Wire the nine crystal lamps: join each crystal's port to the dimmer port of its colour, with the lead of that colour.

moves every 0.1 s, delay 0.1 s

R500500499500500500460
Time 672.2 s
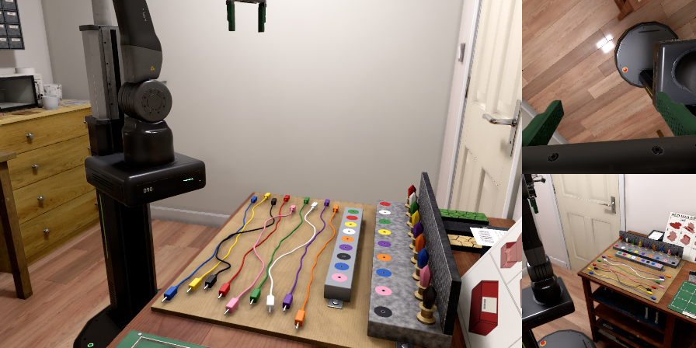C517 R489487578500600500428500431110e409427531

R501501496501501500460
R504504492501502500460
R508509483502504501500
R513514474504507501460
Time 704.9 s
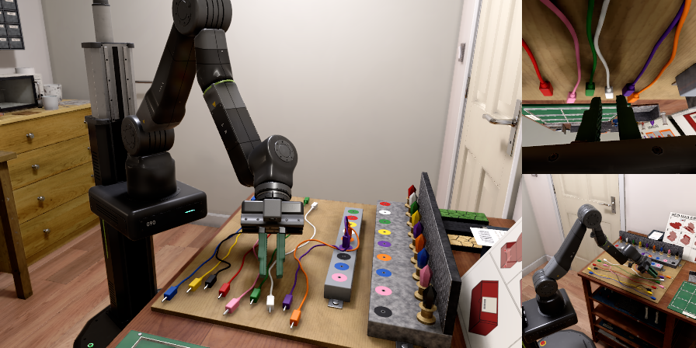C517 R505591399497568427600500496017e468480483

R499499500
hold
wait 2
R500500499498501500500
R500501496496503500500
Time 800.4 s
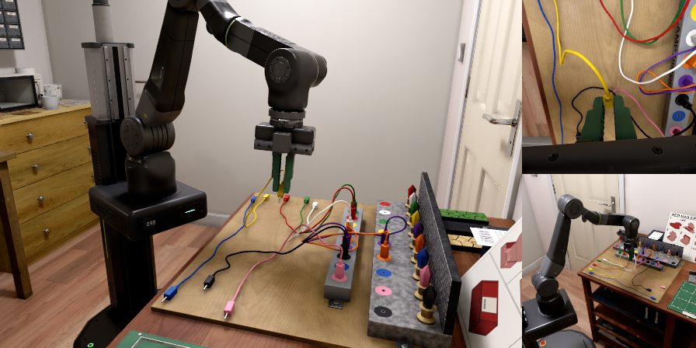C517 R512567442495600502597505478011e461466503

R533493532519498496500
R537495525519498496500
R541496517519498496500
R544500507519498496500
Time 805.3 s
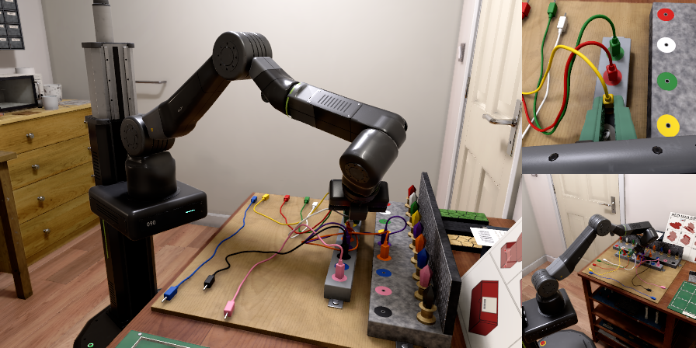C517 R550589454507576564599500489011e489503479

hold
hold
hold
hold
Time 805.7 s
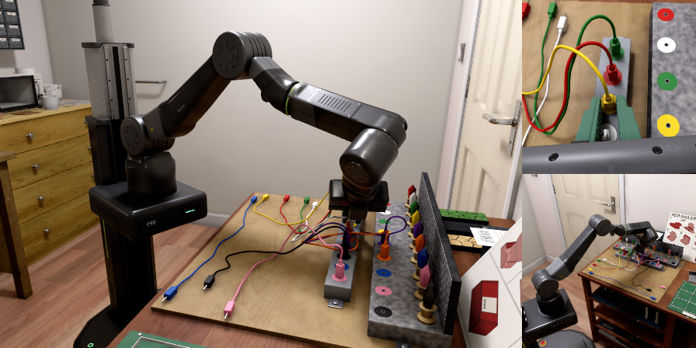C517 R550589454507576564599500489017e489503479

hold
hold
R499494498
R499487496500501500500
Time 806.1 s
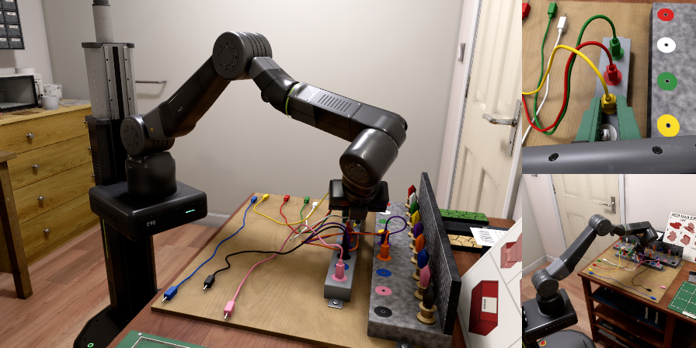C517 R550589454507576564599500489017e489503479

R498477493501503502500
R497470491501506505500
R498467491501510508500
R498468492501513511500
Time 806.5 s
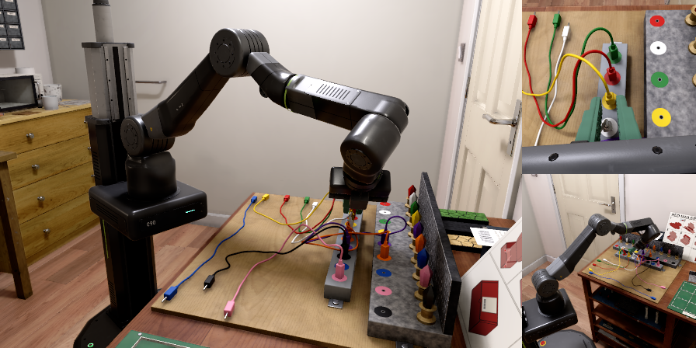C517 R549581451507576564599504484017e487501479

R498475493502514512500
R499483495502516513500
R499491498502520517500
R499497500502525522500
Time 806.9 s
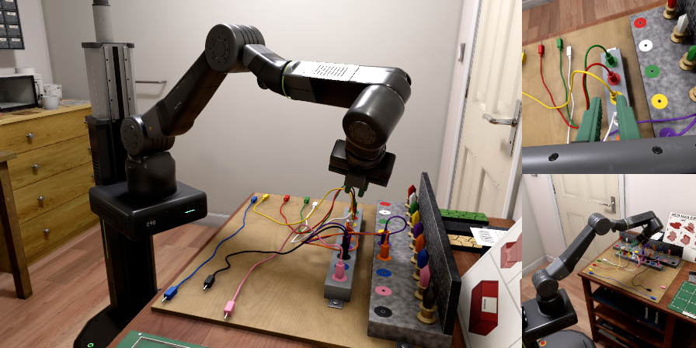C517 R549570448508576565591522464017e486499479

R499499501503532527500
R500500501504537531500
R499499501504538532500
R499500500504538533500
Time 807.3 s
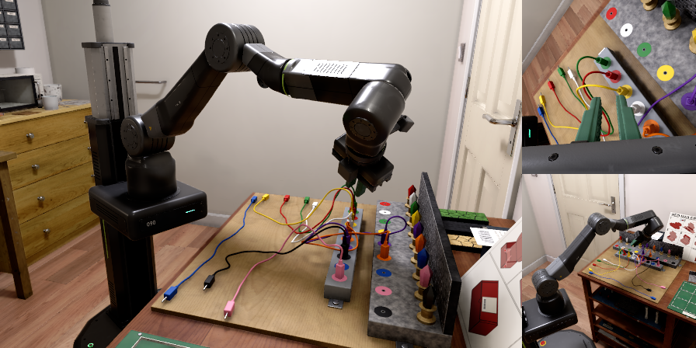C517 R549569448508576565550553432017e486499479

R499499500504539533500
R499499501504538532500
R499499501503534529500
R498500502503529525500
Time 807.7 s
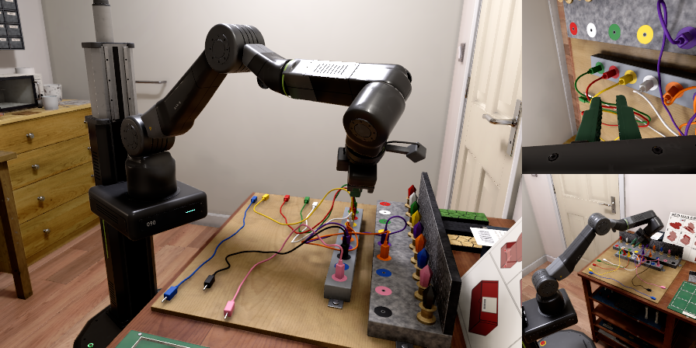C517 R549569448508576565477565427017e485499478

R492501507504522519500
R484502513505516514500
R474504520506514512500
R467506526506513512500
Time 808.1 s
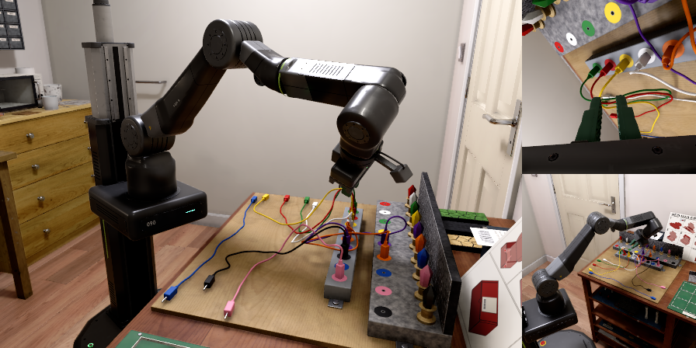C517 R546570450508574567436555446017e484496479

R464506528506513512500
R463507528506513512500
R463507528506513512500
R464507529506513512500
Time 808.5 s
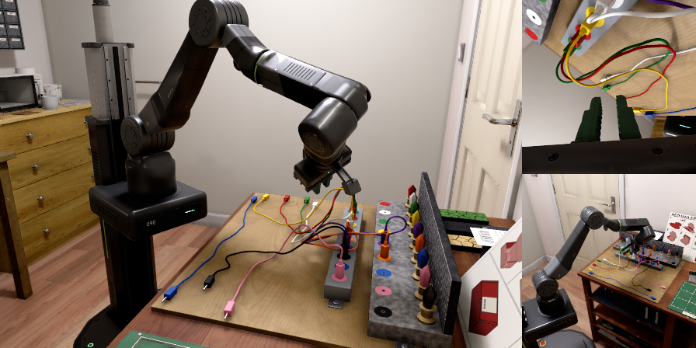C517 R531573462509569572418546466017e476485484

R464507529507513512500
R464507528507512512500
R464507528506512512500
R465508529506513512500
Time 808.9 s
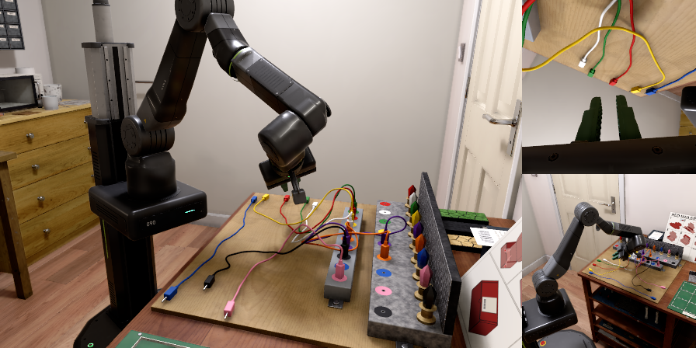C517 R515577475512563577406532488017e468477488

R467512530506513512500
R469516530506512512500
R472520530506512512500
R476522529505511511500
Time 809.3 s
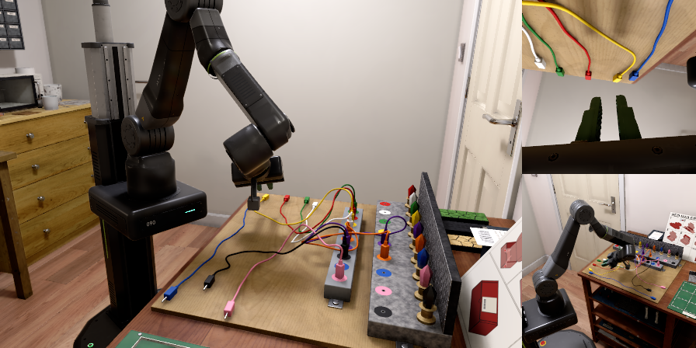C517 R501582488516559579401514510017e462473490

R483520523503508508500
R490515516502505505500
R495508508
hold
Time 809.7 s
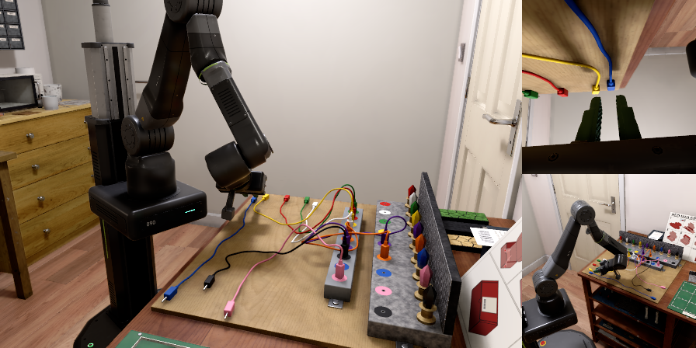C517 R494591498520556580403501523017e463474488

R499499501500500500500
hold
hold
R500501502
R501503505
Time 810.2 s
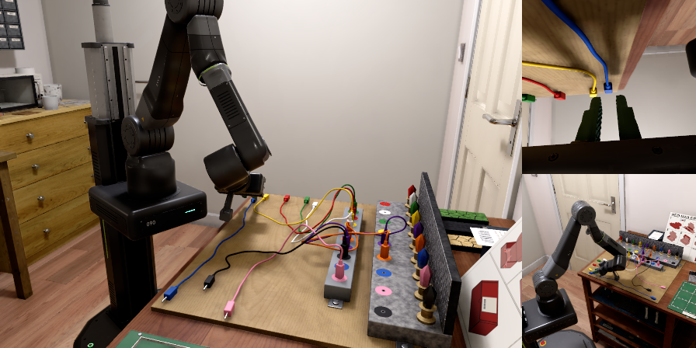C517 R493591498520556581403500524017e463474488

R502506510
R503508514500501500500
R503509516
R503509516
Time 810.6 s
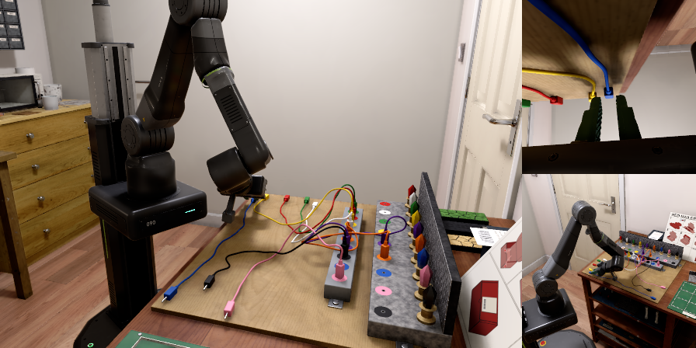C517 R494594503520556581403500524017e465475489

R502506512
R501503507
R500501503
hold
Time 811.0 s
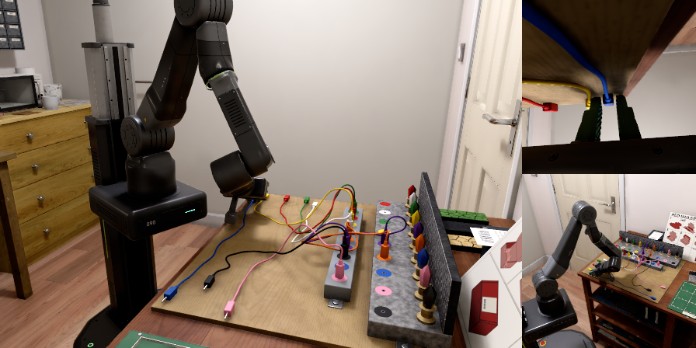C517 R495597507520556581403500524017e468476490

hold
R499500501500500500483
hold
hold
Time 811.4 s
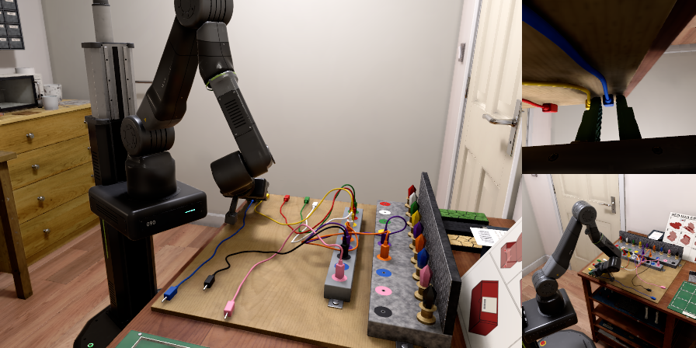C517 R495597507520556581403500524017e468476490

hold
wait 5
R499499500
hold
R499500500
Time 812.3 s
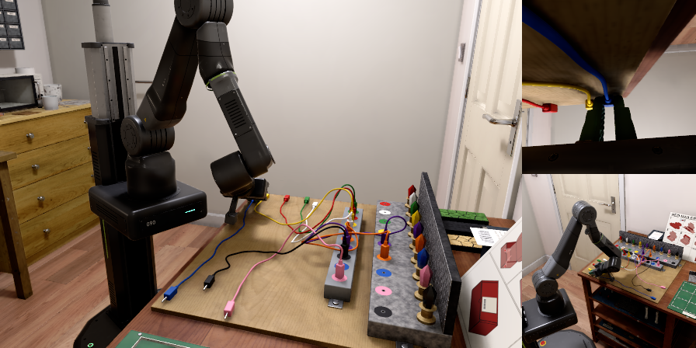C517 R495597507520556581403500524011e468476490

hold
hold
R500494498499500500500
R501487494498501501500
R504475487494502503500
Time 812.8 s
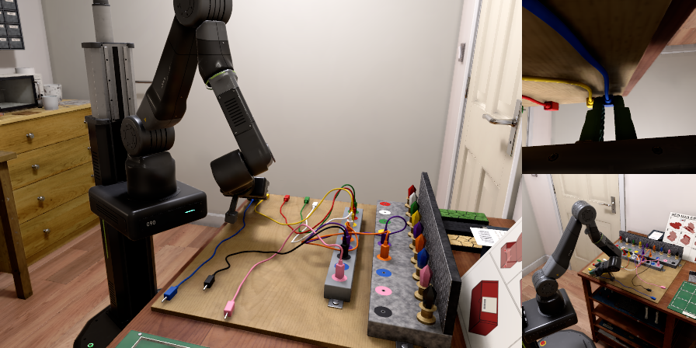C517 R496595506520556580403500524011e468476490

R506467480489502505500
R508464472485503507500
R510465464484504508500
R510472457483504508500
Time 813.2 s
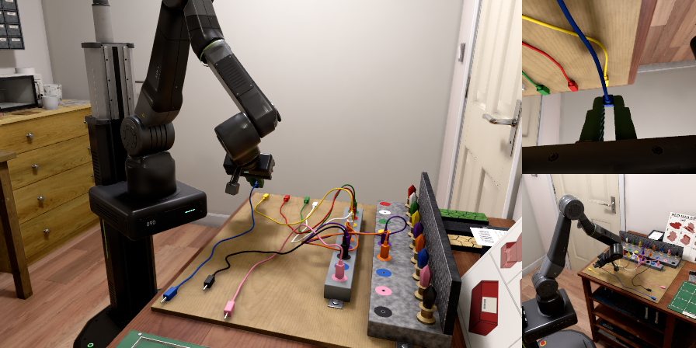C517 R499581496518571568404496529011e458465500

R510479453483504508500
R510485451483504508500
R510489451483504508500
R510491451482504508500
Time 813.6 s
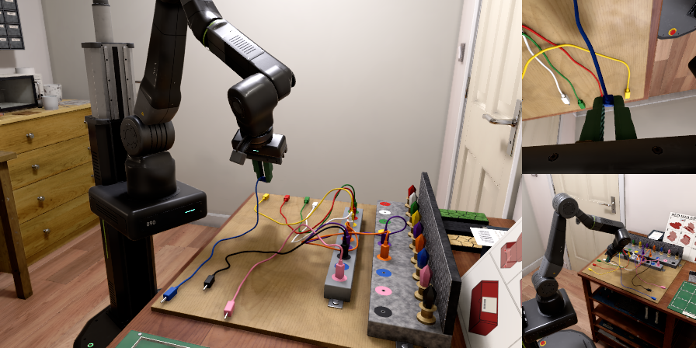C517 R503573475511588547407493536011e453462505

R511491451482504509500
R511491451483504509500
R510491451483504508500
R510492451482504508500
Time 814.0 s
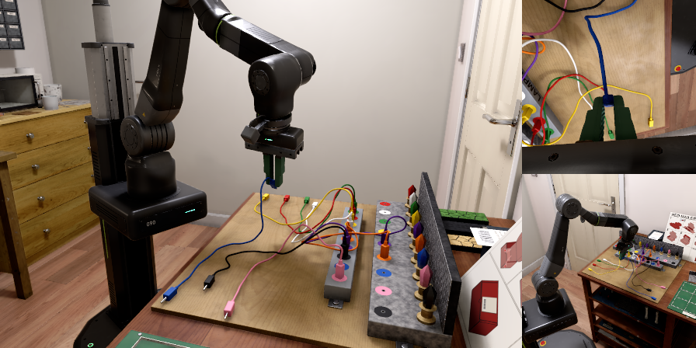C517 R508568453501597523411491544011e457464504

R510492452482503508500
R511493452482503509500
R513493452483504509500
R519495455483504508500
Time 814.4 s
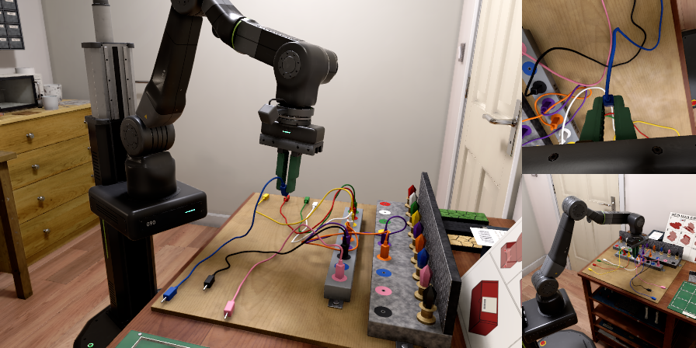C517 R513564431489599497415492551011e464469499

R525497458482503508500
R535500465482503509500
R542505473483504509500
R539519482483504509500
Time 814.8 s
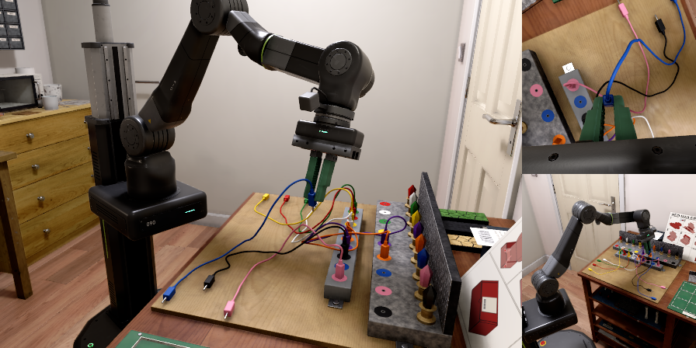C517 R526563414476593473419496558011e476479494

R530533490483503508500
R516542496488501505500
R505543500494500502500
R499533501498500501500
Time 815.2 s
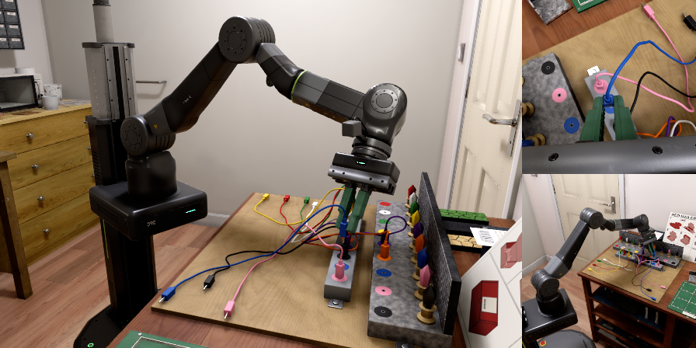C517 R537577410465583456422500562011e491495492

R499521501
R498510500
hold
hold
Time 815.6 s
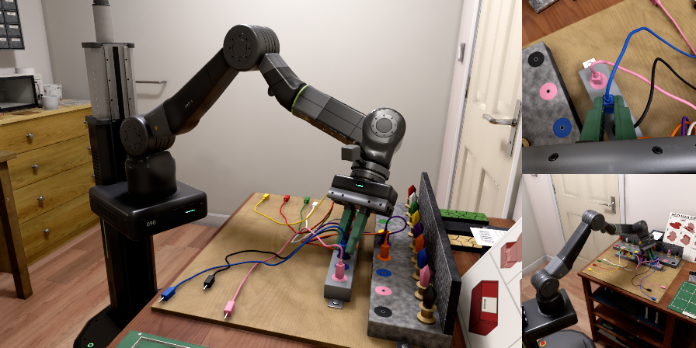C517 R537585410465582456422500562011e494499491

hold
R500500501
R500502501
R500503501
R499504500
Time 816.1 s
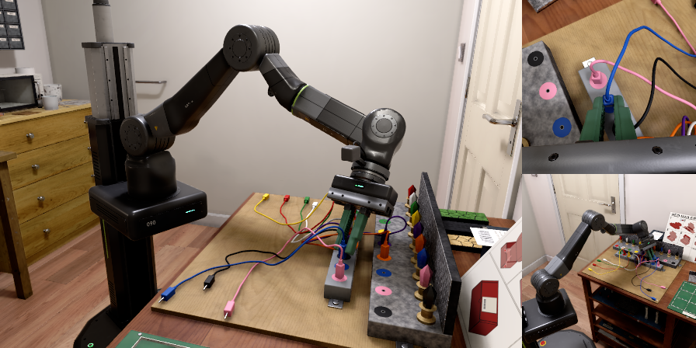C517 R537586410465583456422500562011e494499491

R499506500
R499507500
R499505501
hold
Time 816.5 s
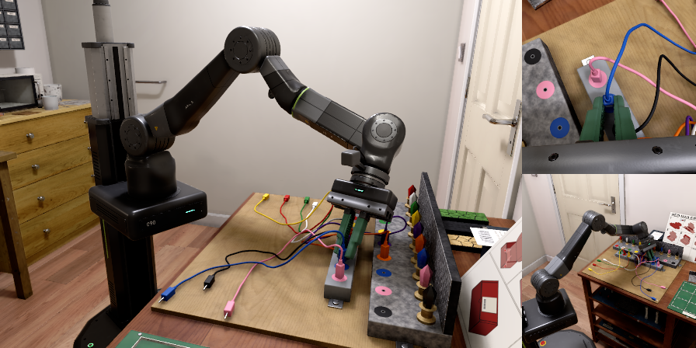C517 R537588410465582456422500562011e495500490

hold
hold
R499505500
R499508501501500499500
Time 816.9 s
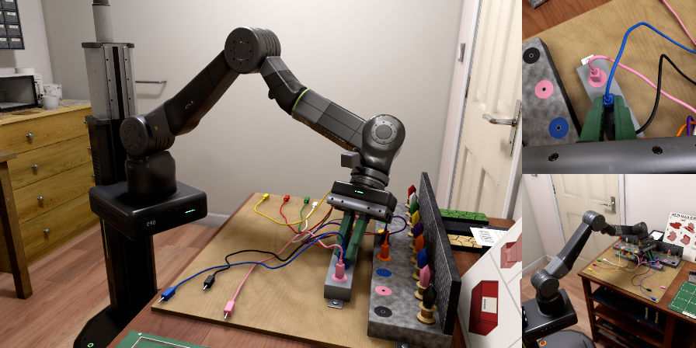C517 R537588410465582455422500562011e495500490

R499510501502500499500
R499511501
R500510501502501499500
R500511501
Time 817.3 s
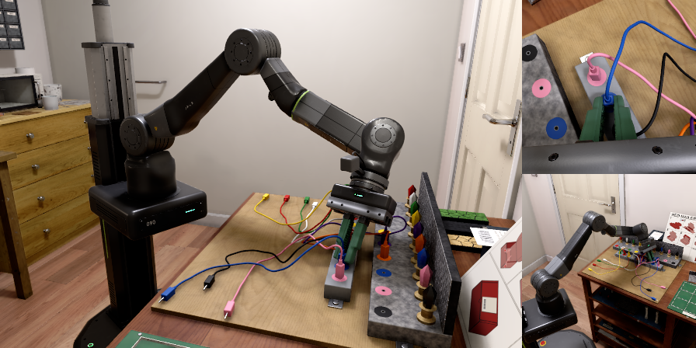C517 R537590410465583456422500562011e495501490

hold
hold
R499506501501500499500
R499501501500500500500
R499500501
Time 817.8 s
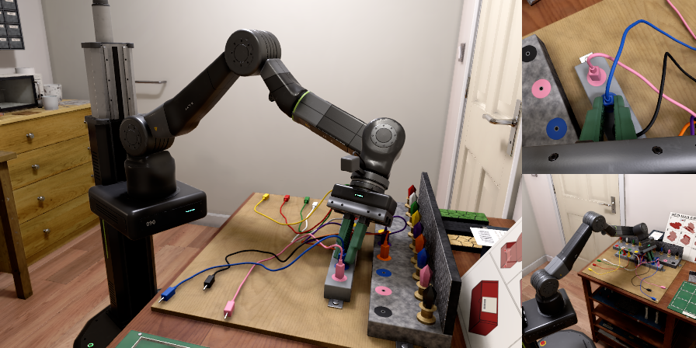C517 R537590410465583456422500562011e495502490

hold
hold
R499499501
hold
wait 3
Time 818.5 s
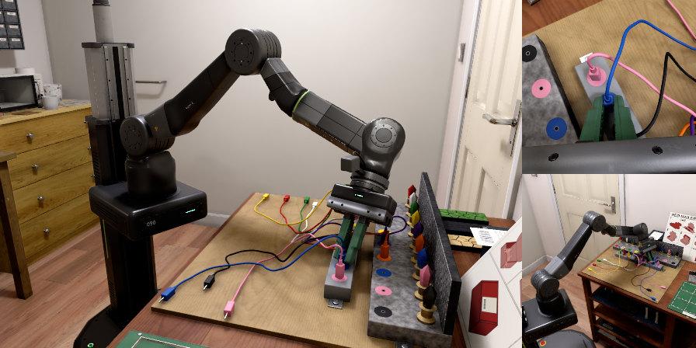C517 R537590410465583456422500562011e495501490

hold
hold
hold
R499499500500500500510
R499499500500500500506
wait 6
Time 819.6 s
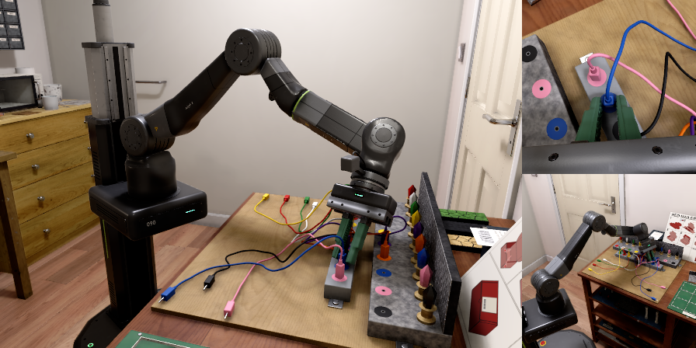C517 R537590410465583456422500562016e495501490

R500494502
R501487504
R503475507504499497500
R502467512508498495500
R498464521512498493500
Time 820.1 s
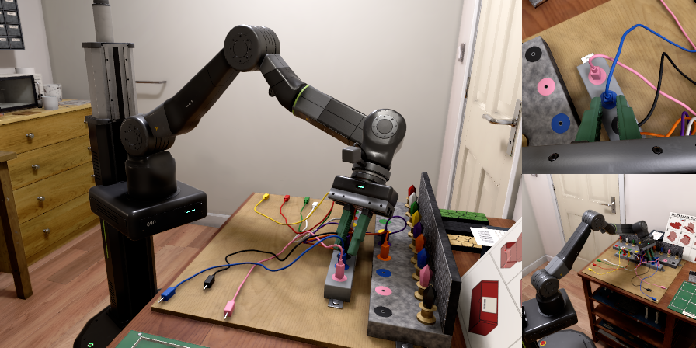C517 R538584412466584458421499562017e494498491

R493468530515497492500
R487478536516497491500
R482490541516497491500
R480500543516497491500
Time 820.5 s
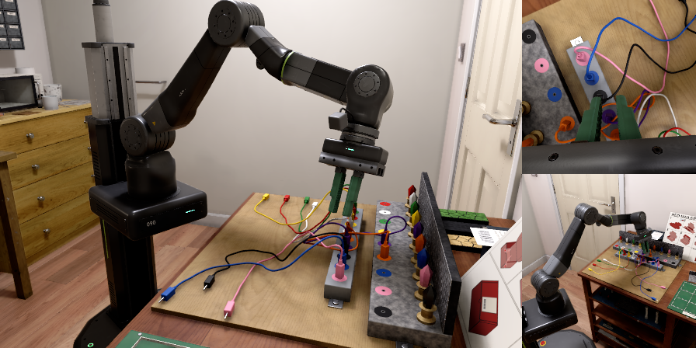C517 R535571424479594475419497558017e484484496

R479504543517497491500
R478506542517497491500
R478506542516497491500
R478506542516497492500
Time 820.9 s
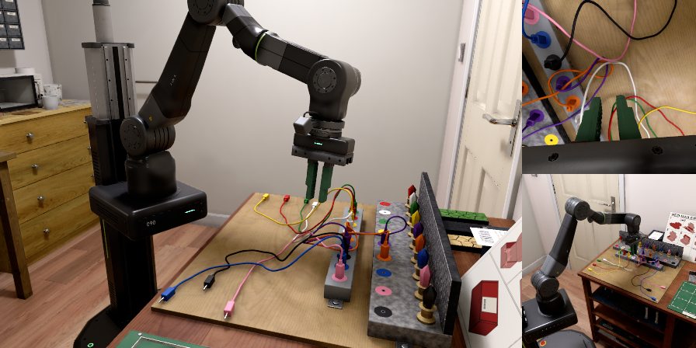C517 R527573442493600498415495553017e472473502

R478505542517497492500
R478506542517497491500
R478506542516497491500
R478506543516497491500
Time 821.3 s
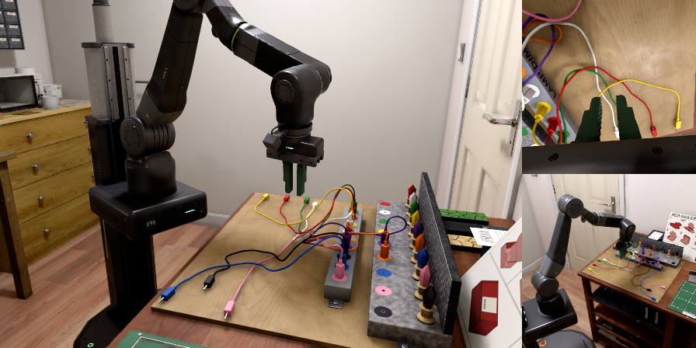C517 R518575460506597522412494547017e463466505

R478506542517496491500
R479508542517496491500
R480511542516497492500
R482514542516497492500
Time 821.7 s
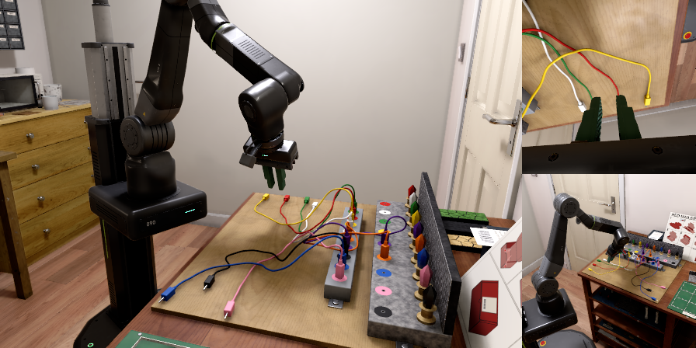C517 R509579479517588545409496541017e456463506

R484517541516497491500
R487519537516497492500
R490519532514497493500
R493515523509498495500
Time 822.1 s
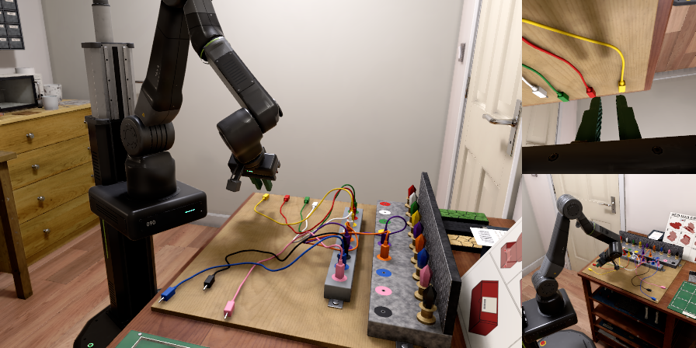C517 R502586497525572565407499537017e458465501

R495510514505499497500
R497504507
R499501502
hold
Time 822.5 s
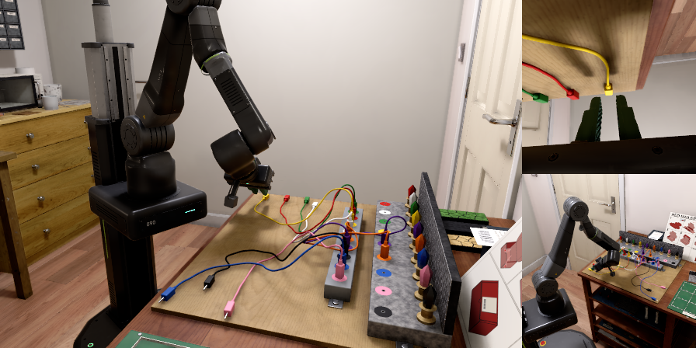C517 R500591503527564572406500535017e462469497

hold
R500501503
R501503506
R503507510500501500500
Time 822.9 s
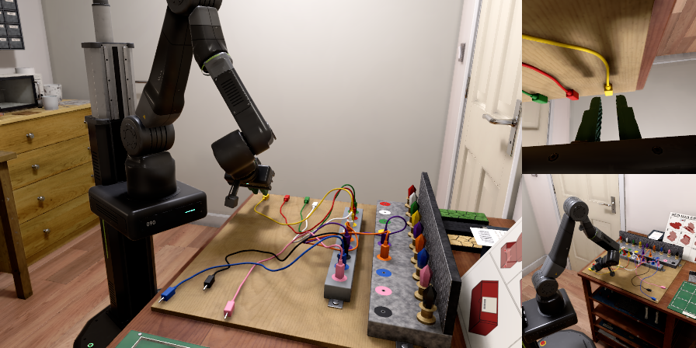C517 R500591504527564572406500535017e462469497

R504510513500502500500
R504510515500502500500
R504509514500502500500
R503507510
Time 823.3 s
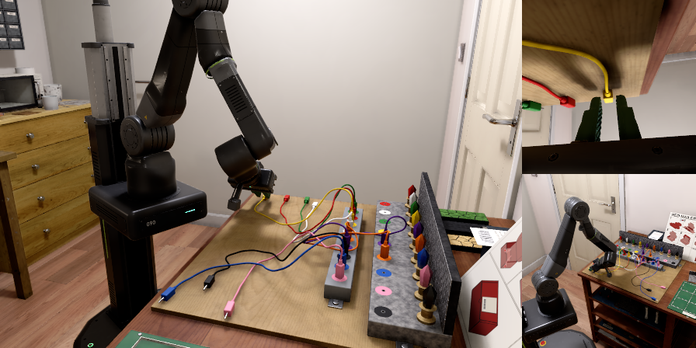C517 R502595510529564571407500537017e465470497

R502505507
hold
hold
R499500501500500500483
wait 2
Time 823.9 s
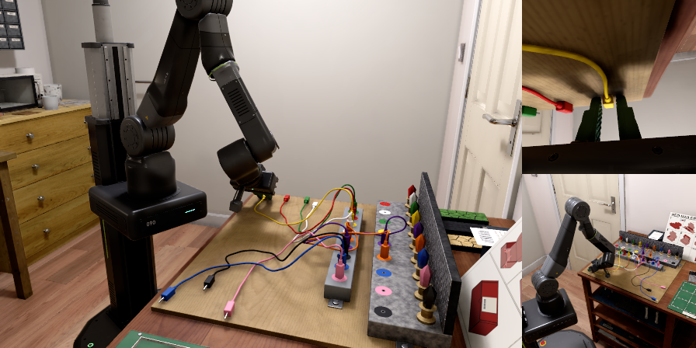C517 R503597512529564571407500538017e467471498

hold
hold
hold
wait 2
R501494498499500500500
